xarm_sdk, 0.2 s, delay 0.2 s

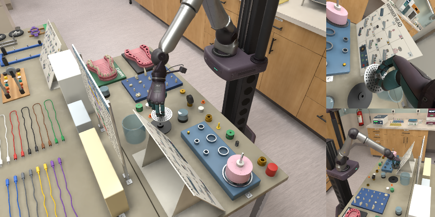R 549 302 160, 0 -1 -100, 49 87 0, 13, tips 15 32 124, 24 60 125, 6 60 125, -10 43 56, -22 42 51. Base. Camera 792 1080 923, -23 -70 -67, -94 35 -5
arm.set_servo_cartesian([549.0, 301.7, 159.8, -179.7, 0.2, 150.9])
arm.set_gripper_position(114)
arm.move_thumb(15.3, 32.1, 124.3)
arm.move_index(24.3, 59.6, 125.3)
arm.move_middle(5.8, 60.3, 125.1)
arm.move_ring(-9.9, 43.2, 56.1)
arm.move_little(-21.8, 42.0, 50.9)
base.move(0.0, 0.0, 0.0)

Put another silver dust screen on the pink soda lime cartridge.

arm.set_servo_cartesian([492.2, 405.7, 179.0, -180.0, 0.1, 158.7])
arm.set_gripper_position(0)
arm.move_thumb(16.8, 44.9, 120.4)
arm.move_index(22.9, 52.7, 123.1)
arm.move_middle(5.7, 53.4, 122.2)
arm.move_ring(-10.1, 42.7, 55.7)
arm.move_little(-21.2, 41.2, 51.2)
base.move(-0.2, 0.0, 0.0)
